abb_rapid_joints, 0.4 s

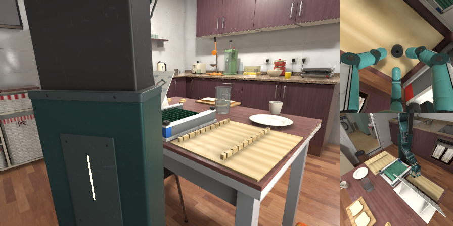R joints -21 22 90 28 -78 140, 509 227 60, 4 5 -100, -44 -90 -6, 39, tips 0 -28 152, 24 14 152, -24 14 153. Torso joints 668. Base. Camera -450 -238 322, 93 25 -26, 26 -97 -2
MoveAbsJ [-21.4,22.2,90.2,27.8,-78.2,139.9], vmax, fine, tool0;
g_MoveTo 39.5;
Set_thumb [0.0,-28.0,151.9];
Set_index [24.3,14.0,152.2];
Set_middle [-24.3,14.0,152.8];
Set_torso [667.5];
Set_base [0.0,0.0,0.0];

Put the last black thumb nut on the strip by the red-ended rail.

MoveAbsJ [-21.3,22.4,91.5,27.7,-79.5,140.5], vmax, fine, tool0;
g_MoveTo 39.7;
Set_thumb [0.0,-27.9,151.9];
Set_index [24.8,14.9,152.4];
Set_middle [-24.6,13.8,152.7];
Set_torso [647.4];
